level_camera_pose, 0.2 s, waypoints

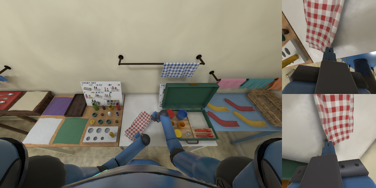R 119 914 406, -31 92 25, -71 -40 58, 2. L -39 916 214, -30 92 25, 71 39 -59, 2. Base. Head 0 50. Camera 962, 0 78 62, 100 0 0
R530728352469592525429460558002 L490729304470592525571539441002 B500500500 E500500

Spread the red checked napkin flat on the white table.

R532732350468591527430458558003 L493732302469592526570540442000 E499500
